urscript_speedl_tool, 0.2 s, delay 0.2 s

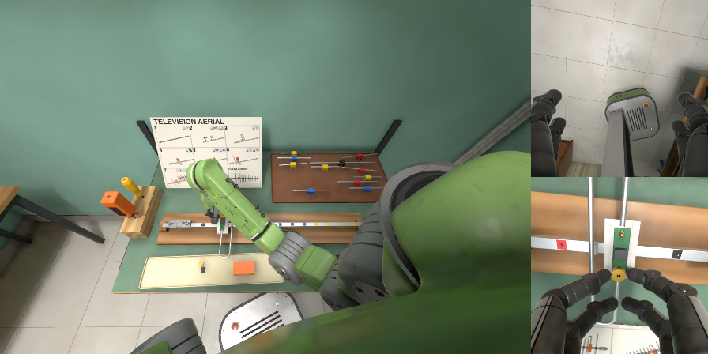R -157 693 333, 0 100 7, -99 1 -12, 17, tips 18 -17 147, 18 16 146, -18 9 143, -18 -10 144. L -484 640 -311, 0 100 0, -15 0 99, 126, tips 18 74 147, 18 -74 147, -18 -74 147, -18 74 147. Base. Head -25 55. Camera 774, 0 82 57, 100 0 0

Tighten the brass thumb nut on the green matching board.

speedl(in_tool([-0.002, 0.003, -0.002, 0.01, 0.01, -0.22]), a=5) # right
rq_move(217) # right
set_thumb([0.000, 0.000, 0.000]) # right
set_index([0.000, 0.000, 0.000]) # right
set_middle([0.000, 0.016, 0.011]) # right
set_ring([0.000, -0.015, 0.011]) # right
speedl(in_tool([0.000, 0.000, 0.000, 0.00, 0.00, 0.00]), a=5) # left
rq_move(0) # left
set_thumb([0.000, 0.000, 0.000]) # left
set_index([0.000, 0.000, 0.000]) # left
set_middle([0.000, 0.000, 0.000]) # left
set_ring([0.000, 0.000, 0.000]) # left
set_base([0.000, 0.000, 0.00])
set_head([0.00, 0.00])
